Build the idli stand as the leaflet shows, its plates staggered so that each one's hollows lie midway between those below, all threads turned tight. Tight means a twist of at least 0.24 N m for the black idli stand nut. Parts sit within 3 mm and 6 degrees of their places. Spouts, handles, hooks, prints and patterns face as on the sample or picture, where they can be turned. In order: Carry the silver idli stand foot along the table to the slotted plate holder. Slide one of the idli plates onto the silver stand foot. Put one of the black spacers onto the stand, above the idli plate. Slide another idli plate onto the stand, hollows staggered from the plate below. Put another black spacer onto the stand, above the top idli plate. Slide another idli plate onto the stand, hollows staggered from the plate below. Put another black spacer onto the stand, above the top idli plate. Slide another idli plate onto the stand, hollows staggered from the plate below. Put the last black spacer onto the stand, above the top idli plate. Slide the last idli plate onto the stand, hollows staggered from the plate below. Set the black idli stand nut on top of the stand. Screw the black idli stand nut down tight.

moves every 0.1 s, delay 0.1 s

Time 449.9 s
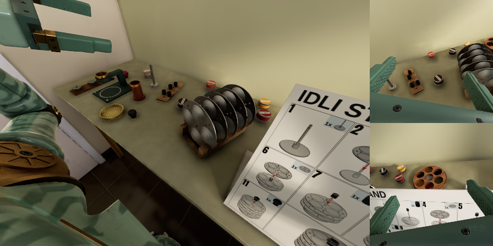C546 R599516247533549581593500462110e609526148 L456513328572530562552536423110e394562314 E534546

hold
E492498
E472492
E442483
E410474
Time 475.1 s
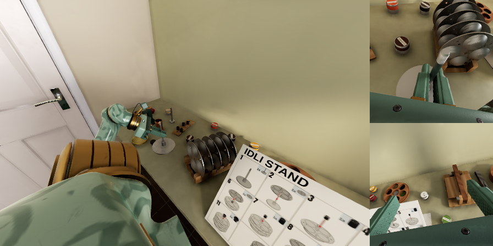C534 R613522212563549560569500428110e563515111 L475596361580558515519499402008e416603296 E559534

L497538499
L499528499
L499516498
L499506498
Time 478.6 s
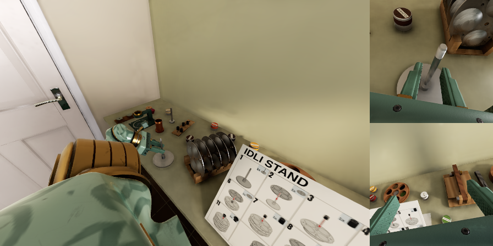C534 R613522212563549560569500428110e562515112 L471616360579559516520500402030e418607284 E559534

L469476505495496502500
L475473516490493505500e482481524
L485475521487491507500e486481532
L494480519487490507500
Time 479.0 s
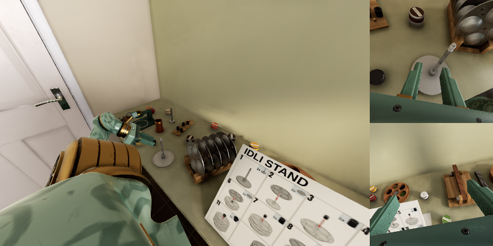C534 R613522212563549560569500428110e563515112 L460606364574565516528491404030e411600288 E559534

L502484516487490507500
L509487513487490507500
L514491510487489507500
L517493508487489507500
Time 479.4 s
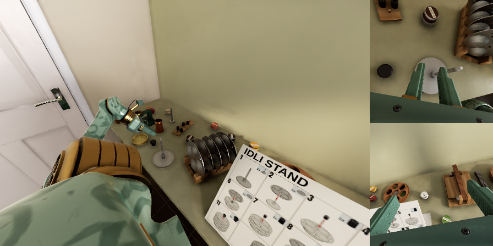C534 R613522212563549560569500428110e563515112 L461600370566574512542477412022e407592302 E559534

L521494506487490507500
L524495505487490507500
L525496504487490507500
L527496503487489506500e514490529
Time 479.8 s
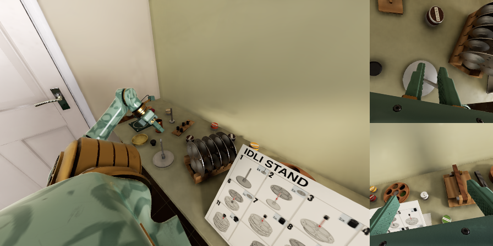C534 R613522212563549560569500428110e563515112 L471597373554584505560466428022e409586314 E559534

L528496502487489506500e517491529
L529497501487490506500
L530498500486490506500
L531497499486490506500
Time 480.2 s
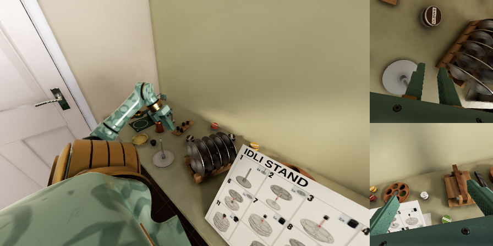C534 R613522212563549560569500428110e563515112 L484596374545589495575460447022e416581327 E559534

L531496498487490506500
L531496498487490506500
L531496498486490506500
L532495498486490506500e525484522
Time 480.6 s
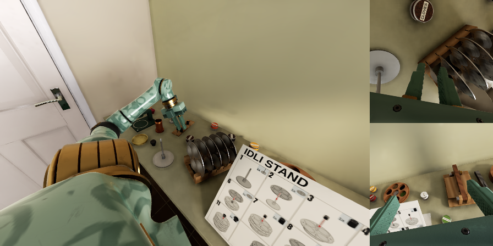C534 R613522212563549560569500428110e563515112 L497595374536591482586460468022e425573339 E559534

L531494497487490505500e527487519
L531494497487489505500e529490517
L530494497486489506500e532494515
L530493497486490505500e534499512
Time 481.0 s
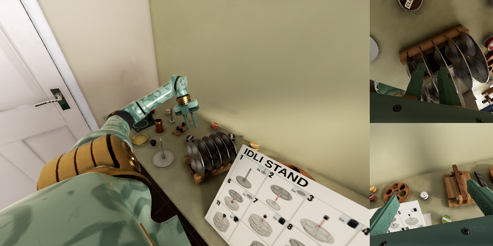C534 R613522212563549560569500428110e563515112 L511593372531590469593465491022e437566348 E559534

L531492497486490505500e538502510
L530492496486490506500e537500508
L529490495487490506500e533495507
L528489496487490506500e531493505
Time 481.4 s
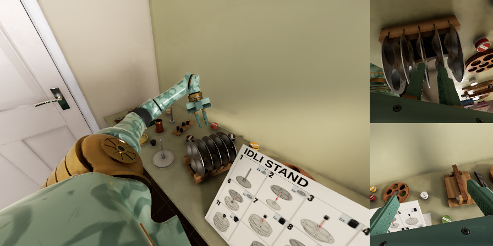C534 R613522212563549560569500428110e562515112 L524589371528584454596475513022e453566353 E559534

L527489496487490506500e530491504
L526488497486490506500e529491502
L524488497487491505500e527490502
L522489497488491505500
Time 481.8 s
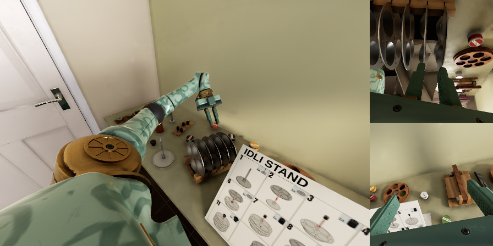C534 R613522212563549560569500428110e563515112 L535585370528578443595488529022e467562355 E559534

L516492497491493504500
L510499498495496502500
L504502499498498501500
L501501500499499500500
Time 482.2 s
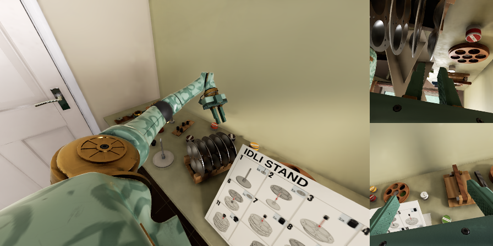C534 R613522212563549560569500428110e562515112 L542583368529571436592499540022e475560355 E559534

hold
hold
L499505500
L500511500
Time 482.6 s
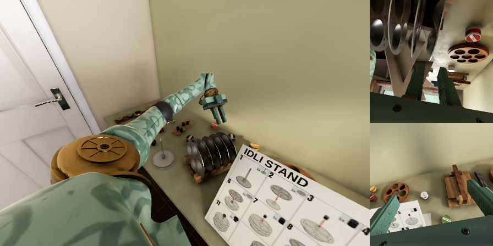C534 R613522212563549560569500428110e562515112 L542583368529570435591499540022e475560355 E559534

L500520499500501500500
L500528498500502501497
L500529499
L500525499
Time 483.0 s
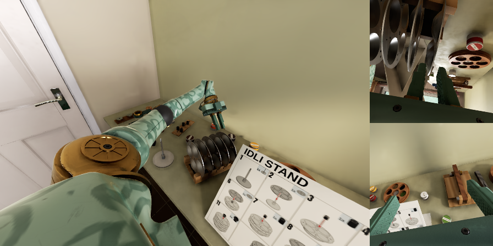C534 R613522212563549560569500428110e562515112 L543593368528570435592500539019e476564354 E559534

L499519500501500500500
L499513500
L500507500
L500503500
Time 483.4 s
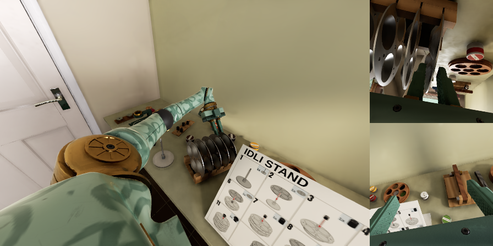C534 R613522212563549560569500428110e563515112 L542601368528571435592499539019e476567353 E559534

L500501500
hold
hold
L500499499500500500481
hold
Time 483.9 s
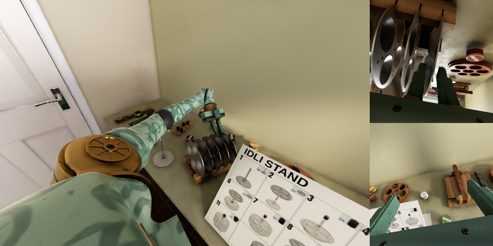C534 R613522212563549560569500428110e562515112 L542601368528571435592499539019e476568353 E559534

hold
L499500500
L499499500
L499494500
L499486500
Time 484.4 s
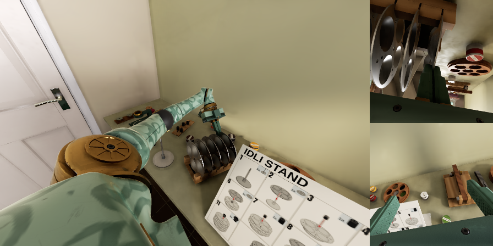C534 R613522212563549560569500428110e562515112 L543601368528571435592499539001e476568353 E559534

L499474499
L498464499500500498500
L496463502501500494500
L493468504502499489500
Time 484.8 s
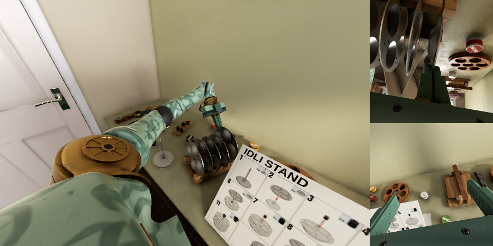C534 R613522212563549560569500428110e562515112 L542591368529571436592498539001e475563354 E559534

L490475506503498484500
L488482506503498483500e475512498
L486485505503498483500e475514496
L485486505504498483500e473514494
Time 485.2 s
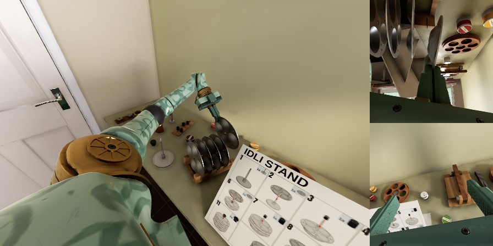C534 R613522212563549560569500428110e563515112 L539580370545566440589477541001e465565354 E559534

L482486505504498483500
L479487504504497483500
L477489503505497483500
L475490501505497483500
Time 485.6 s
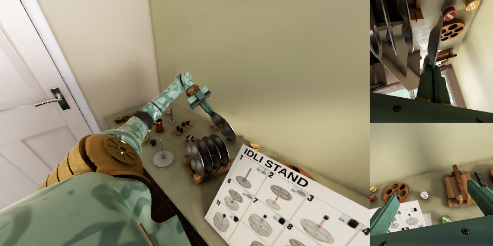C534 R613522212563549560569500428110e562515111 L531574373563555446578453542001e453571351 E559534

L472492501505496483500
L469494501505496484500
L467496500506496484500
L464498499506496484500e483528475
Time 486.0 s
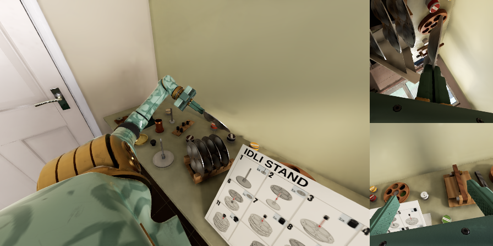C534 R613522212563549560569500428110e563515112 L520571373577543453562434541001e440579344 E559534

L461500497506496485500e485528473
L459503496507495485500
L456505495508495485500
L453508494509495486500
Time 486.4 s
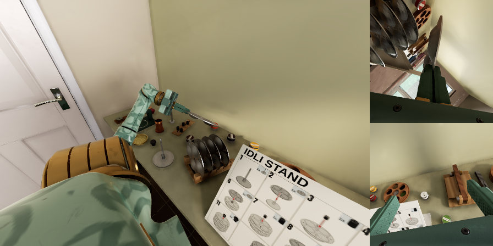C534 R613522212563549560569500428110e562515111 L502571373590525464538415537001e432591332 E559534

L453511493509495486500
L453513492510496487500
L454516490510496489500e484510470
L455518489511496490500e485507471
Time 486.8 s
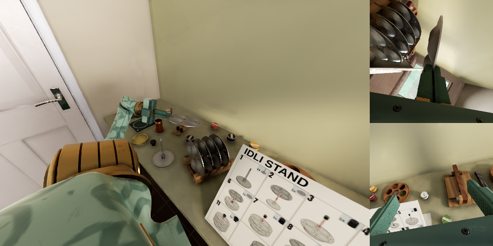C534 R613522212563549560569500428110e563515111 L481575370596511475517405525001e423598318 E559534

L455521488512496491500e483502472
L458523488512497493500e482498474
L466525489511498495500
L476526491509499496500
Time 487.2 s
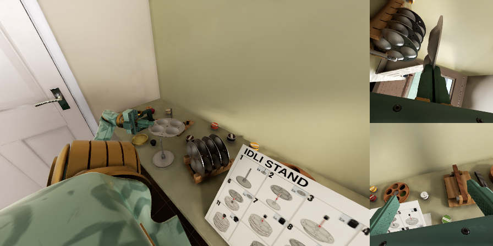C534 R613522212563549560569500428110e563515112 L461584365598502482504400508001e416599305 E559534

L488523495
L497516498501500499500
L501509499
L500503500
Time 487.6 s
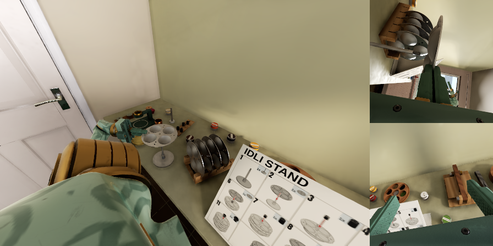C534 R613522212563549560569500428110e563515112 L454593363599500484500400500001e412597301 E559534

hold
hold
hold
L501501499
L501503499
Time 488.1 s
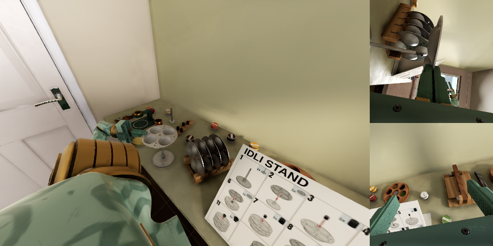C534 R613522212563549560569500428110e562515112 L454594363599500484500400500001e412597301 E559534

L500504499
L500505499
L500505499
L500505499
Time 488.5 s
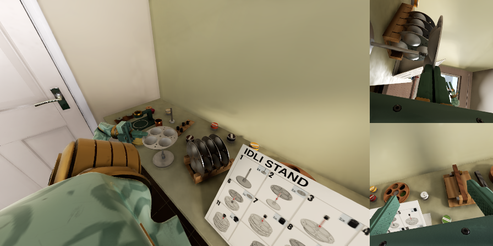C534 R613522212563549560569500428110e562515112 L455596363599500484500400500001e412598300 E559534

L500505499
L500505500
L500504500
L500503500
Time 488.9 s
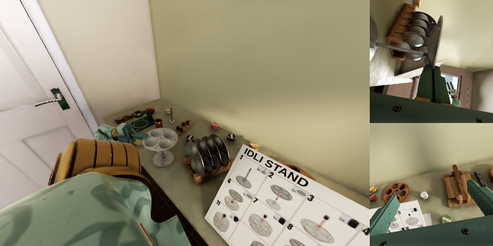C534 R613522212563549560569500428110e562515112 L455599362599500484500400500001e412598300 E559534

L500503500
L500502500
hold
hold
